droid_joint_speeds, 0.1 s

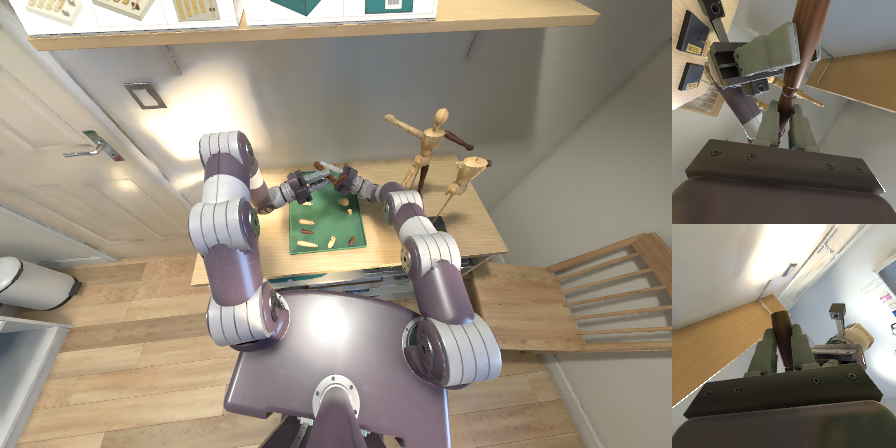R joints -15 84 12 44 -61 -94 -12, 579 151 219, 10 93 36, -63 34 -70, 24. L joints 19 50 22 99 -77 -96 -61, 516 118 247, 51 -85 14, 23 29 93, 19. Torso joints 757. Base. Camera 11 12 797, 51 8 -86, 15 -99 0

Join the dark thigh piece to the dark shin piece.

[0.00, 0.00, 0.00, 0.00, 0.00, 0.00, 0.00, 1.00, 0.00, 0.00, 0.00, 0.00, 0.00, 0.00, 0.00, 0.67, 0.000, 0.000, 0.000, 0.00]
